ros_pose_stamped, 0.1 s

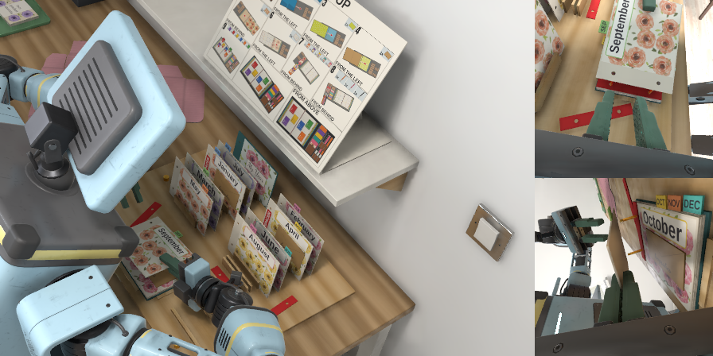R 330 -67 84, -17 96 -20, 0 -20 -98, 1. L 342 118 91, 1 -73 -68, -100 -1 -1, 24. Base. Camera -156 -919 1380, 45 53 -72, 82 -56 10
right_pose: {position: {x: 0.3296, y: -0.0668, z: 0.0836}, orientation: {x: -0.773, y: -0.055, z: 0.067, w: 0.628}}
right_gripper: {position: 0.0010}
left_pose: {position: {x: 0.3423, y: 0.1183, z: 0.0905}, orientation: {x: 0.650, y: -0.648, z: 0.285, w: 0.278}}
left_gripper: {position: 0.0243}
base: {forward: 0.0000, left: 0.0000, turn_left: 0.000}

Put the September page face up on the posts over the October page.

right_pose: {position: {x: 0.3296, y: -0.0659, z: 0.0767}, orientation: {x: -0.773, y: -0.054, z: 0.067, w: 0.629}}
right_gripper: {position: 0.0002}
left_pose: {position: {x: 0.3423, y: 0.1181, z: 0.0904}, orientation: {x: 0.650, y: -0.648, z: 0.285, w: 0.278}}
base: {forward: -0.0001, left: 0.0001, turn_left: 0.000}
